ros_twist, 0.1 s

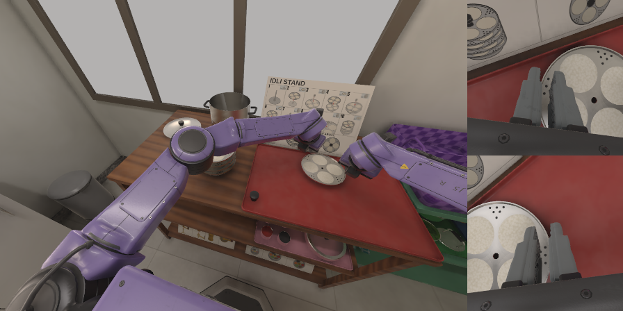R 592 -276 859, 52 -29 -80, -49 -87 0, 14. L 671 -133 859, 52 -29 -80, -49 -87 0, 14. Base. Head 17 45. Camera 128 24 1285, 68 21 -71, 29 -96 0

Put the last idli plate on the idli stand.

right_twist: {linear: {x: 0.001, y: -0.002, z: -0.052}, angular: {x: 0.00, y: 0.00, z: 0.00}}
right_gripper: {position: 0.014}
left_twist: {linear: {x: 0.004, y: -0.002, z: -0.053}, angular: {x: 0.00, y: 0.00, z: 0.00}}
left_gripper: {position: 0.014}
cmd_vel: {linear: {x: 0.000, y: 0.000}, angular: {z: 0.00}}
head: {pan: 0.00, tilt: 0.00}
